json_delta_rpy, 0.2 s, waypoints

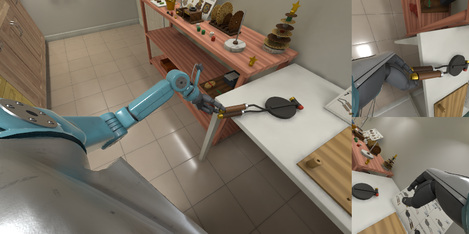R 624 -240 290, 49 11 -87, 84 19 50, 12, tips 15 28 124, 15 67 126, 6 44 74. L 556 142 65, 28 -93 -22, -23 -28 93, 10, tips 16 -29 125, 15 -64 126, 7 -43 74. Base. Head 38 52. Camera 140 46 521, 48 38 -79, 62 -79 0

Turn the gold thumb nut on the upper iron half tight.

{"right": {"position": {"x": -0.3, "y": -0.2, "z": 0.2}, "rotation": {"roll": 0.2, "pitch": 0.2, "yaw": 0.0}, "thumb": {"thumb_x": -0.6, "thumb_y": -0.5, "thumb_z": 0.1}, "index": {"index_x": 0.6, "index_y": -0.3, "index_z": 0.0}, "middle": {"middle_x": -0.1, "middle_y": 0.4, "middle_z": -0.1}}, "left": {"position": {"x": 0.3, "y": 0.8, "z": 0.1}, "rotation": {"roll": 14.1, "pitch": -11.2, "yaw": -1.4}, "grip": 0.07, "thumb": {"thumb_x": 0.0, "thumb_y": -1.0, "thumb_z": -1.0}, "index": {"index_x": 0.0, "index_y": 2.0, "index_z": -1.0}, "middle": {"middle_x": -0.1, "middle_y": 0.0, "middle_z": 0.7}}, "base": {"forward": 0.3, "left": -0.6, "turn_left": 0.0}, "head": {"pan": 0.9, "tilt": -0.3}}
